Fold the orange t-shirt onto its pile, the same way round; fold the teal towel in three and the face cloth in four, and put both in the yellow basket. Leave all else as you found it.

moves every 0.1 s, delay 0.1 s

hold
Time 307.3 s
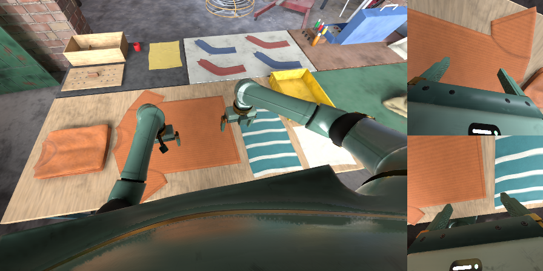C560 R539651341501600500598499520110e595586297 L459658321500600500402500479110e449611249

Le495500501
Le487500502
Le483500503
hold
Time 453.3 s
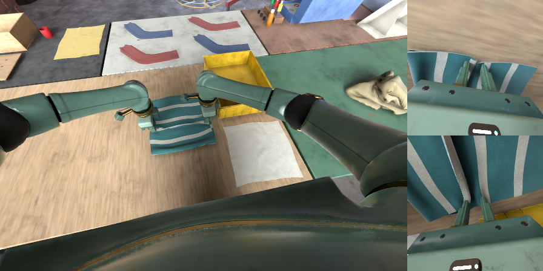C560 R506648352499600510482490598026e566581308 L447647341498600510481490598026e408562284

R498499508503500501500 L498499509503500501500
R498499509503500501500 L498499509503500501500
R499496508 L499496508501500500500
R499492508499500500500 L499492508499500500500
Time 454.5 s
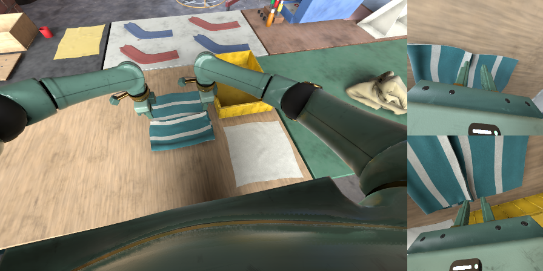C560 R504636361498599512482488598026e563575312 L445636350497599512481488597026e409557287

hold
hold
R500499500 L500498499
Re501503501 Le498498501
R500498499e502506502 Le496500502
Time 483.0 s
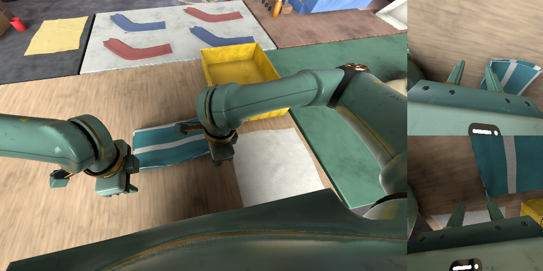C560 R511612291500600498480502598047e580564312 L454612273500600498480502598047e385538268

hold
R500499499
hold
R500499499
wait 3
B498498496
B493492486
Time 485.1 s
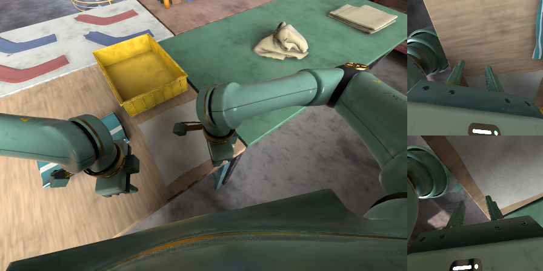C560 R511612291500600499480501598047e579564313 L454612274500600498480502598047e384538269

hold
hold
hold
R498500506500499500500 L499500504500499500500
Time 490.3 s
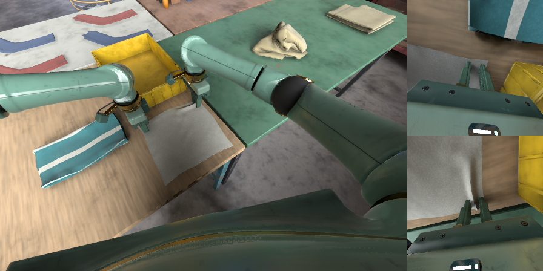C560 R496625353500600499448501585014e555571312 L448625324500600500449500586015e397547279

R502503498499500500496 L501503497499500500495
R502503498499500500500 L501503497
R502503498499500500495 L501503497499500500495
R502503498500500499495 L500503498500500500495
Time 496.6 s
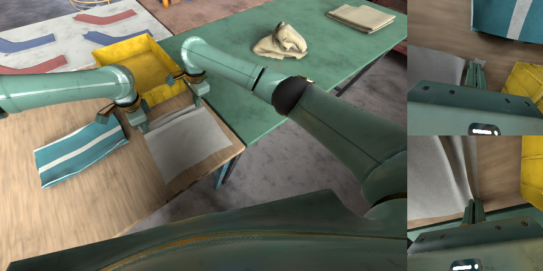C560 R497625353501600499448501585003e555571311 L448625323500600500449501586000e397546278

R502490498 L501490497
R502486496 L502486496
R503485495 L502484495
R504484493 L504484493
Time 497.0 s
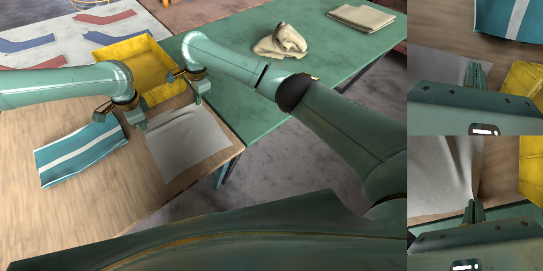C560 R498620351501600499448501585003e558569312 L449620322500600500449500586000e396543278

R505484491 L505484491
R506484489 L506484488
R507486488 L507486488
R505491492499500500500 L504491492
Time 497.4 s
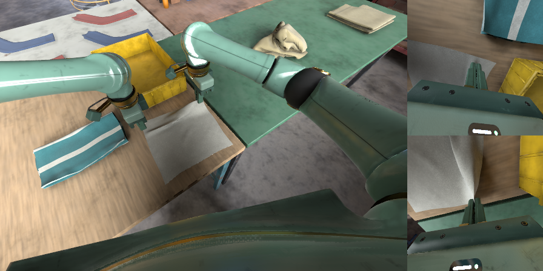C560 R500614347501600500448501585003e563567314 L451613317500600500449500586000e395539277

L502497496
hold
hold
hold
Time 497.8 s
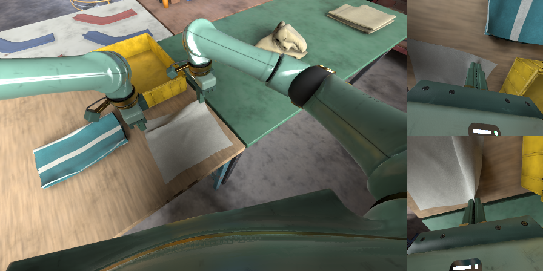C560 R500613347501600499448501585003e563566314 L452613317500600499449501586000e395538277

hold
hold
R500500499 L501500500
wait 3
L500499502500501500507
L501500505500503500515
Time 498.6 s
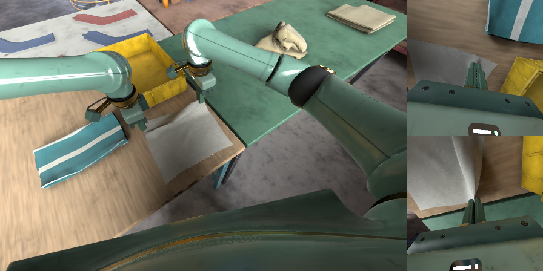C560 R500613347501600499448502585003e563566314 L452613317500600499449501586000e395538278

L501502509500505500500
L501504510501506500510
L501505510501507500500
L500506510501507500510
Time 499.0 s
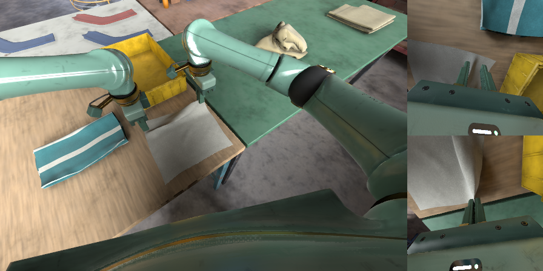C560 R500613347501600499448502585003e563566314 L452614320500600500455500589025e397540279

L499508510501507500500
L499510508501506500500
L499512507501504500500
L499513507
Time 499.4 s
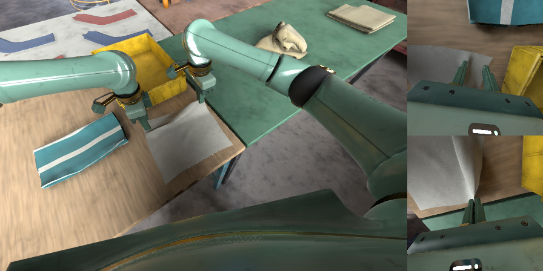C560 R500613347501600499448502585003e563566314 L452618324500600500464500593035e399544280

L498513505500501500500
L498511503
L499507501
hold
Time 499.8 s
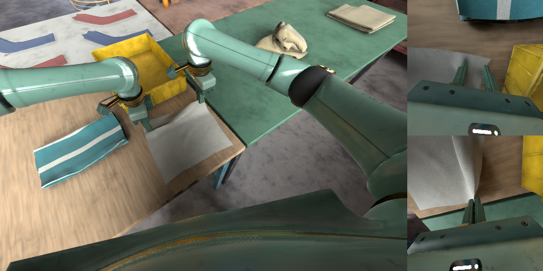C560 R500613347501600499448502585003e563566314 L451623326500600500465500594035e400547280

hold
hold
L500501498
L500503497
L500505496
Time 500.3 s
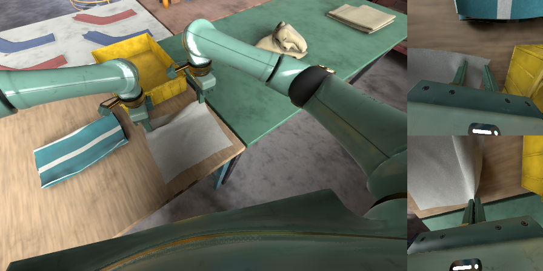C560 R500613347501600499448502585003e563566314 L451623326500600500465500594035e400548280

L500505498
L500505499
L500504499
hold
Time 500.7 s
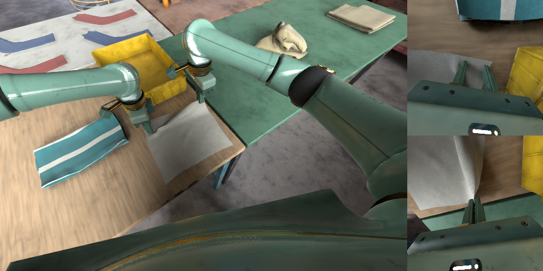C560 R500613347501600499448501585003e563566314 L451625326500600501465499594035e399548280

hold
hold
L500503499
R500499500
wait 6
L500502499
L500503499500500500494
hold
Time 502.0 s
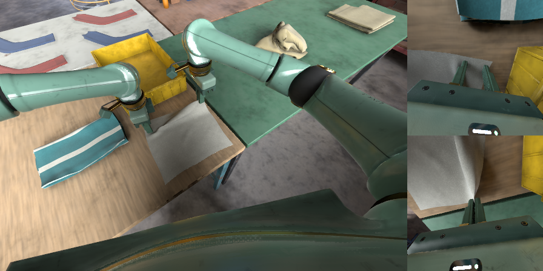C560 R500613347501600499448501585003e563566314 L451625326500600501465499594032e399548280

hold
hold
L500503499500500500495
hold
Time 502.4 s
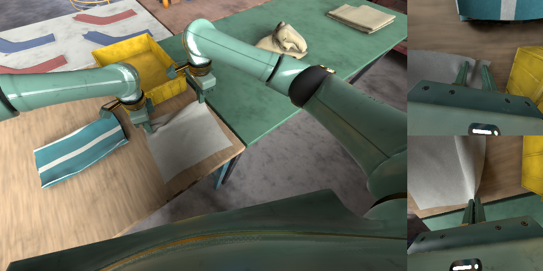C560 R500613347501600499448501585003e563566314 L451625326500600501465499594025e399548280

hold
hold
L500503499500500500494
hold
hold
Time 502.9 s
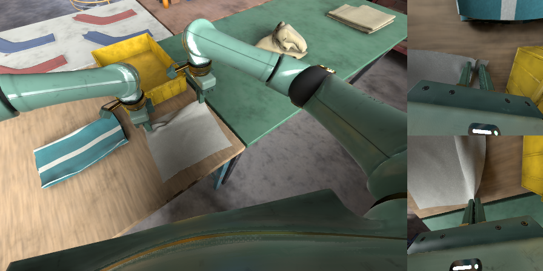C560 R500613347501600499448501585003e563566314 L451625326500600501465499594019e399548280

hold
L500503499500500500495
hold
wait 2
L500503500500500500495
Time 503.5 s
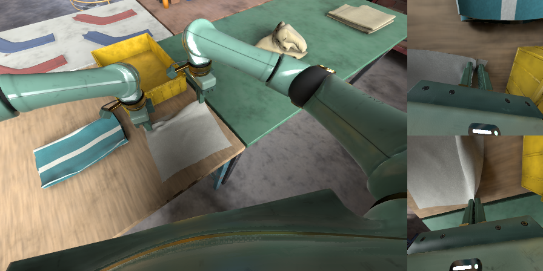C560 R500613347501600499448501585003e563566314 L451625326500600501465499594015e399548280

hold
hold
hold
L499503499500500500495
L499503499500500500495
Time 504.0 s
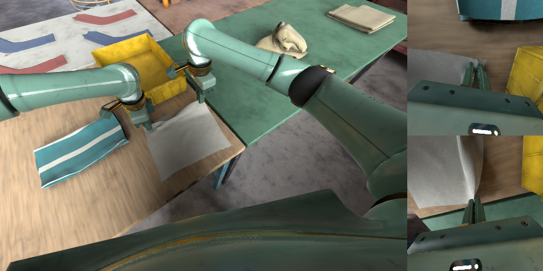C560 R500613347501600499448501585003e563566314 L451625326500600501465499594003e399548280

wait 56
L500501499
L500499499
R500499499 L500494499
R501498498 L501489498
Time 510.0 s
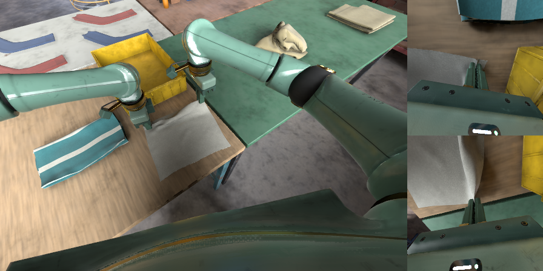C560 R500613346501600499448502585003e564566314 L451625325500600501465499594003e399548280

R501497497 L502486495
R502497496 L503485493
R503496495 L504484491
R504495493 L505484489
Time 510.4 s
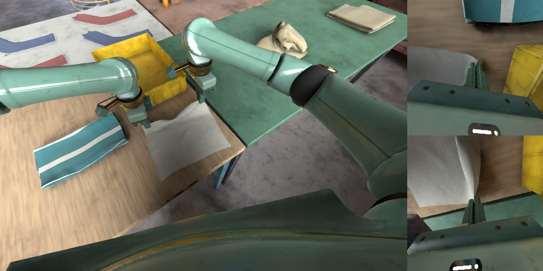C560 R501612345501600499448501585003e565566314 L452619323500600501465499594003e398544279

R504494491 L506485487
R505494489 L506487485
R507494488501501501500 L507488483501499501500
R508494486503501502500 L508490482502499502500
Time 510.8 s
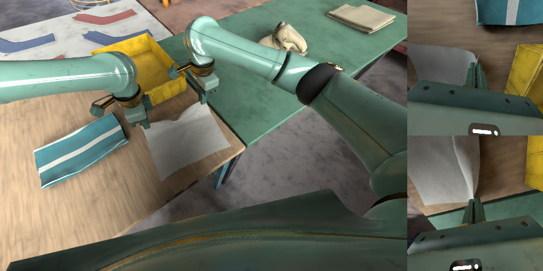C560 R503610342500600499448501586003e569565314 L454613318500600502465498594003e396540279

R509494484504501502500 L509492481504499502500
R509495482505501503500 L509493480505499502500
R510497481506501503500 L509495479506498502500
R512498480506501504500 L509497479506498503500
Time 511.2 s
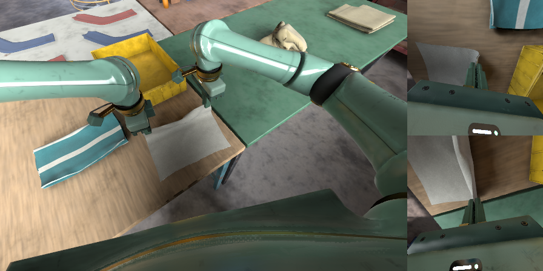C560 R506608335496600506450493586003e578565312 L458610310497600508463491592003e396536278

R512500478507501504500 L510499479507498504500
R512502478507501504500e522511488 L510501479508498504500
R512505478508502504500 L509504479508498503500
R511507479508502504500 L509505480507498503500
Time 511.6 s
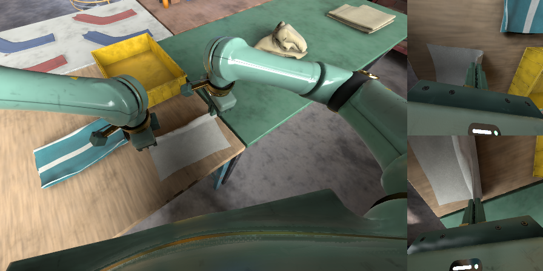C560 R511608327491598517452481585003e588569308 L462610302491598519461479590003e400534281

R510509481508502504500 L508507482507498504500
R510510482507501504500 L508509483508498504500
R510512483507501504500 L507511484508498503500
R508513485507501504500 L506511485507498503500
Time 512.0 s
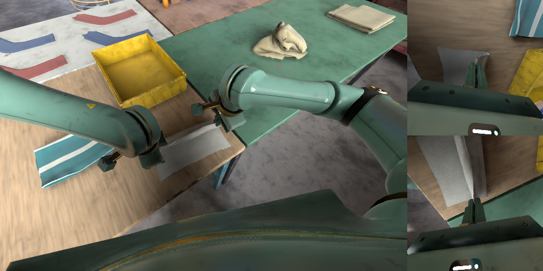C560 R516612319485595528455468584003e595575302 L465614294486595529460468586003e408535286

R506514488506501504500 L505512488505499503500
R505515490505501503500 L504513490505499503500
R504515492504501502500 L503513492504499502500
R503514494503501501500 L502512494503499501500
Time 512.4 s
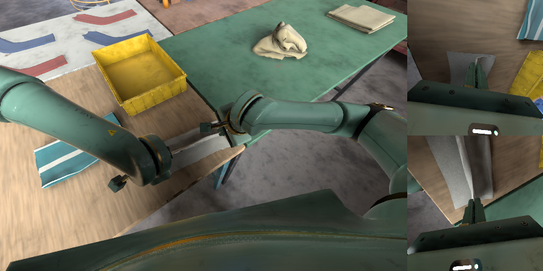C560 R518618314481591536459459581003e600580295 L467619290481591536459459582003e416538290

R502512496502500501500 L501511496
R501510498 L501510498501500501500
R501507499 L500507499
R501505500 L500505499
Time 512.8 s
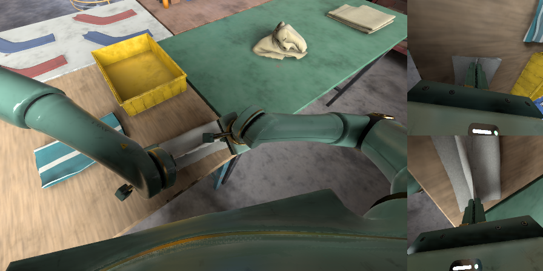C560 R519623313480590539459457580003e601582293 L468624289480590538459457581003e419542291

R500504499
hold
R500501500
hold
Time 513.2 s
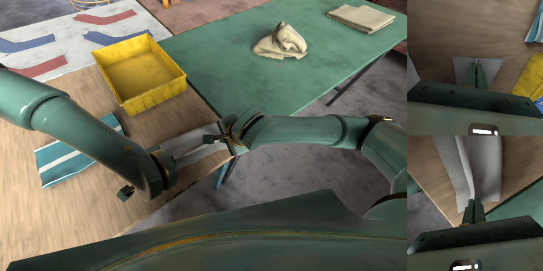C560 R519624313480590538459457580003e601582292 L468624289480590539460456580003e419542291

hold
R500498500 L499500500
R500497500501501500511 L500499499500499499511
R501496499 L500498499
R501497498500500500515 L501498497500500499518
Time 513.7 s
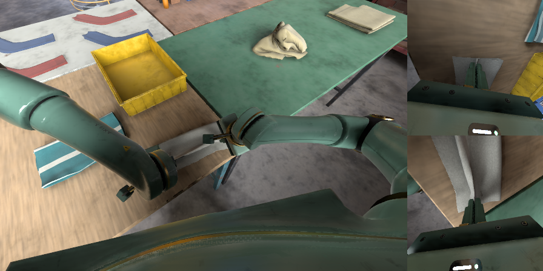C560 R519623313480590539460456580014e601582292 L468623289480590539459457580013e419542291

R501496497500500500500 L501497497
R501496497499500500514 L501498496499500500514
R502496497497500498500 L501497496496500499500
R502497498494500496506 L501499497493500497506
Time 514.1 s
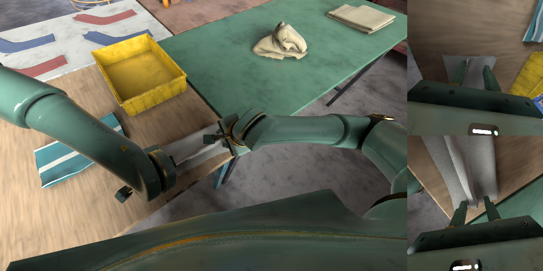C560 R519622312481590538460457581042e601582293 L468622287481590538459457581042e419540291

R500496499490500495500 L501497498490500494500
R499496499487500494500 L500497500487500493500
R500497500485500493500 L500497501486500493500
R500497500485500492500 L500497501485500492500
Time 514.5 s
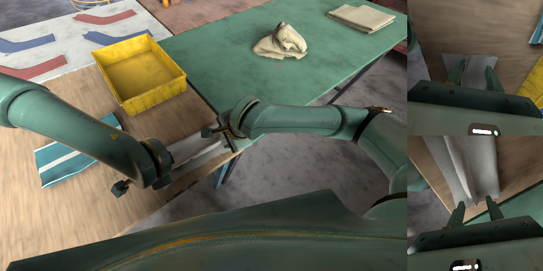C560 R520621311488596524457473586048e597578299 L469621287488597523456474586048e409540286

R499497501485500492500 L500497500486500492500
R499498501487500493500 L499498501487500493500
R500499500492500496500 L500499500492500496500
L501499500497500498500
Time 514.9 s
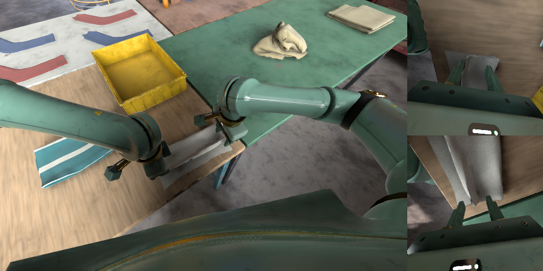C560 R519620312498600505455495589048e592573304 L468620288498600504455495589048e402541282

hold
hold
hold
hold
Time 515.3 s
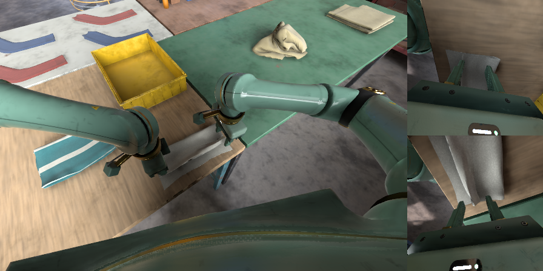C560 R519620312498600504455496589048e592573304 L469620287499600503455497589048e401541282

L499500499
hold
hold
L500500500
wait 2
R498501501495497497496
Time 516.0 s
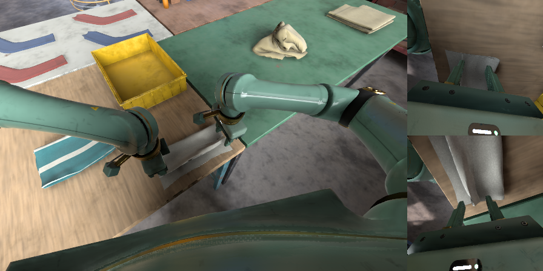C560 R519620312498600504455496589048e592573304 L468620287499600503455497589048e401542282

R497503503490494495500
R497505503487495493500
R498504501487498493500
R500503498490500494500
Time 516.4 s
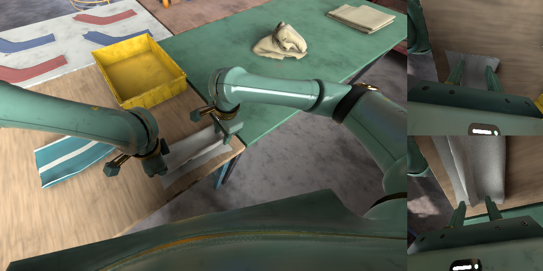C560 R519622312506599490451512586044e586571308 L468620287499600503455496589048e401542282

R503502496493500496500e494501502
R504501493496500498500
R506501490
R506500488
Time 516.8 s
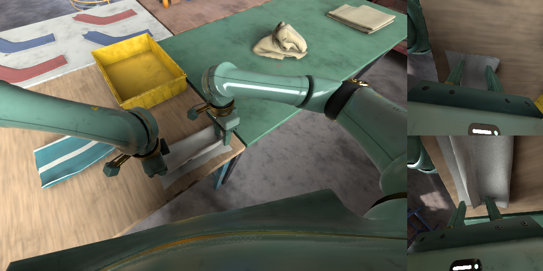C560 R520622310511598481451522585044e585571308 L468620287499600503455497589048e401541282

R506500487
R506500487
R506500486
R506499485
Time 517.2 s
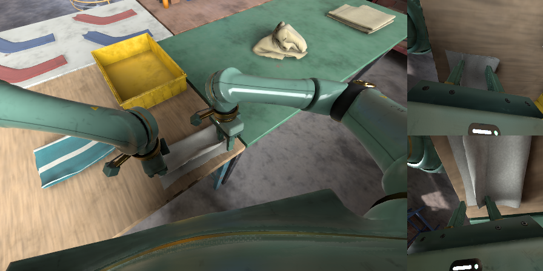C560 R522623305511598481451522585044e588571307 L468620287499600503455497589048e401541282

R505499485
R505499485
R505500485
R504499485
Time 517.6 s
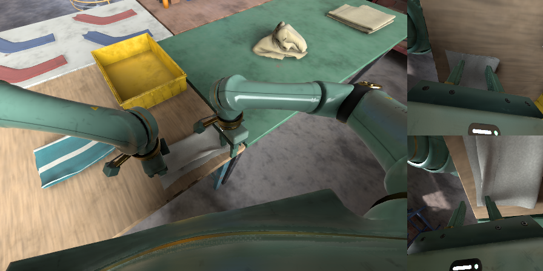C560 R524622299511598481451522585044e591571306 L468620287499600503455497589048e401541282

R504499486
R504497487502500501500
R504495488504500502500
R502492491506500504500
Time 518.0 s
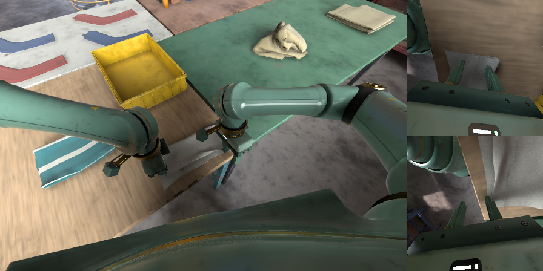C560 R526622294510598483451520585044e593571305 L468620287499600503455497589048e401541282

R501489494508500505500
R500487498509500505500e506499497
R499487501508500504500
R499492501505500503500
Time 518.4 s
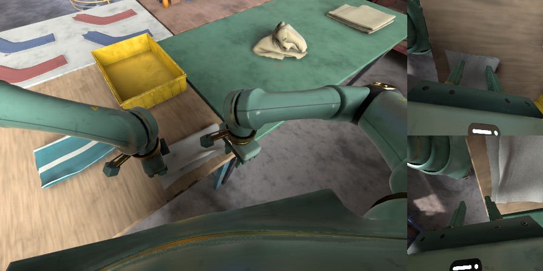C560 R526617292503600494450506587044e596570304 L468620287499600503455497589048e401541282

R499497500502500501500
hold
hold
R497499505 L499500501500500500497
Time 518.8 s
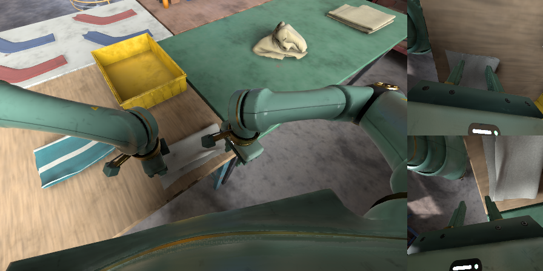C560 R526616292501600497450503587044e596570304 L468620287499600503455497589048e401541282

R494499511500500500495 L499499504500500500492
R490500518 L498499507
R488501523500500500496 L497499509500500500495
R486501526 L497499509
